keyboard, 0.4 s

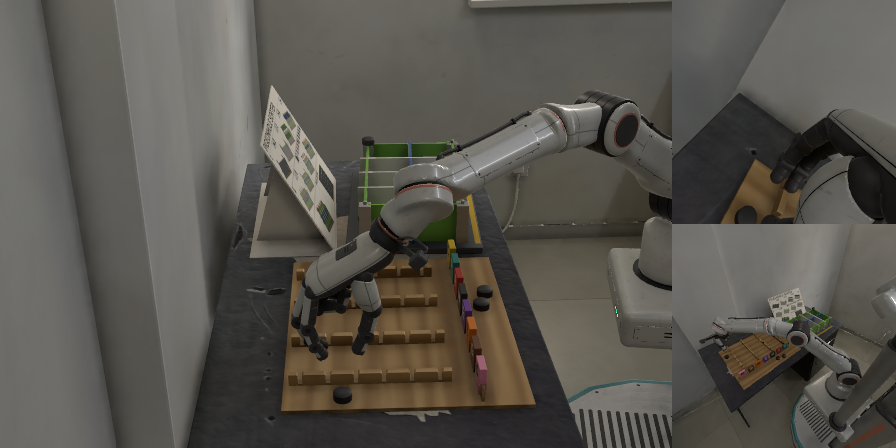R -20 827 1266, -1 100 1, -100 -1 0, 37, tips 21 37 176, 33 96 178, 9 96 178, -14 57 94, -31 55 85. Base. Camera 941, -1 43 90, 100 3 0

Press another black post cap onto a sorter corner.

> f17 s2
